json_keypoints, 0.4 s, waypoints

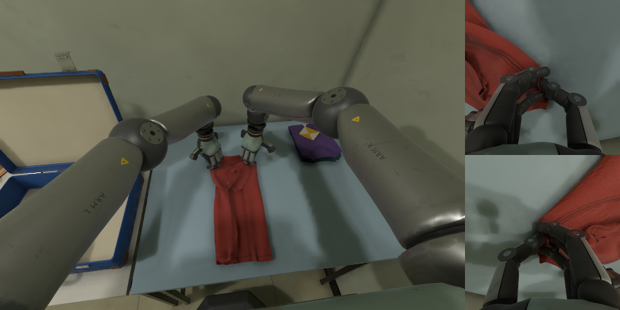R 659 -151 780, -7 6 -100, -71 70 9, 0, tips 0 -4 142, 23 -1 142, 0 14 147, -23 0 142. L 659 13 780, -7 -6 -100, 68 72 -10, 0, tips 0 3 141, 23 2 142, 0 -14 147, -23 1 142. Base. Head -7 49. Camera 134 -10 1431, 65 -8 -75, -12 -99 0
{"right": {"points": [667.6, -157.8, 899.0, 666.0, -157.7, 778.6, 651.7, -143.6, 780.4], "thumb": [0.0, -4.4, 141.9], "index": [23.0, -0.8, 142.1], "middle": [0.0, 13.5, 146.6], "ring": [-23.0, -0.4, 142.3]}, "left": {"points": [667.3, 20.3, 899.2, 665.4, 19.9, 778.8, 651.8, 5.4, 780.7], "thumb": [0.0, 3.2, 141.3], "index": [23.0, 2.0, 141.5], "middle": [0.0, -14.1, 147.0], "ring": [-23.0, 1.0, 142.3]}, "base": [0.0, 0.0, 0.000], "head": [-0.120, 0.851]}

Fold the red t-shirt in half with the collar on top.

{"right": {"points": [666.5, -157.5, 912.2, 665.1, -157.4, 791.8, 651.0, -143.4, 793.6], "thumb": [0.0, 11.1, 132.9], "index": [23.0, -2.9, 141.1], "middle": [0.0, -3.6, 140.5], "ring": [-23.0, -2.2, 141.4]}, "left": {"points": [666.1, 21.0, 912.5, 664.7, 21.1, 792.0, 651.0, 6.7, 793.9], "thumb": [0.0, -11.5, 132.4], "index": [23.0, 2.2, 141.6], "middle": [0.0, 2.4, 141.5], "ring": [-23.0, 3.4, 141.2]}, "base": [0.2, -0.2, 0.000], "head": [-0.119, 0.849]}
